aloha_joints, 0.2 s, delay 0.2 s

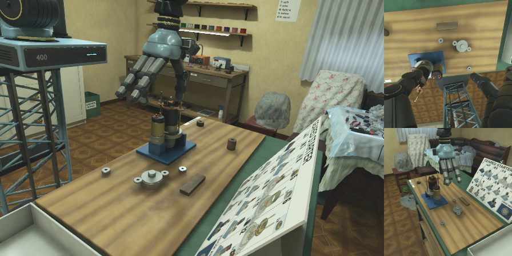R joints -11 24 -11 124 3 34 103, 582 5 248, -1 -5 -100, -25 -97 5, 114, tips 0 -73 176, 30 125 156, 0 64 178, -30 121 161. Torso joints 628. Base. Camera 913 -564 426, -35 86 -38, 91 41 10
[-0.197, 0.419, -0.189, 2.156, 0.050, 0.586, 1.806, 0.75, 0.000, -0.073, 0.176, 0.030, 0.125, 0.156, 0.000, 0.064, 0.178, -0.030, 0.121, 0.161, 0.628, 0.000, 0.000, 0.000]

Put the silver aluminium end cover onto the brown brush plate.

[0.071, 0.564, -0.033, 2.121, -0.020, 0.443, 1.242, 0.57, 0.000, -0.060, 0.176, 0.030, 0.125, 0.157, 0.000, 0.049, 0.178, -0.030, 0.125, 0.156, 0.628, 0.000, 0.000, 0.000]
